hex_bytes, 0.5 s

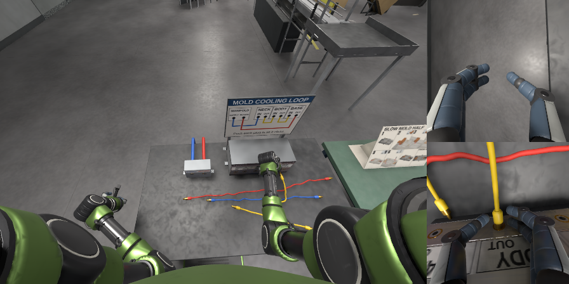R 324 912 392, -6 99 9, -100 -6 -5, 30, tips 0 -24 145, 12 23 147, -12 23 147. L -517 836 226, -49 75 45, 82 58 -6, 30, tips 0 24 145, 12 -23 147, -12 -23 147. Base. Camera 977, 0 82 57, 100 0 0

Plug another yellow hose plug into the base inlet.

8C44F66CB922610750C308008008008008008008008008007F87FD7FE800800800C35800800800800800800800800800800800800
